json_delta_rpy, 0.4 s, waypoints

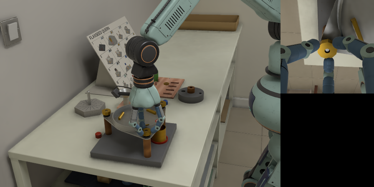R 396 425 127, 0 0 -100, -43 -90 0, 27, tips 0 -22 146, 20 6 146, -17 13 146. Base. Camera 87 1248 647, 33 -85 -41, -94 -34 -5

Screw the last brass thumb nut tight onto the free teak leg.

{"arm": {"position": {"x": 0.0, "y": -0.5, "z": 6.3}, "rotation": {"roll": 0.1, "pitch": -0.3, "yaw": 44.5}, "grip": 0.21, "thumb": {"thumb_x": 0.0, "thumb_y": -1.0, "thumb_z": -0.6}, "index": {"index_x": 1.3, "index_y": 3.6, "index_z": -0.2}, "middle": {"middle_x": -3.0, "middle_y": 0.1, "middle_z": -0.2}}, "base": {"forward": 0.0, "left": -0.1, "turn_left": 0.0}}
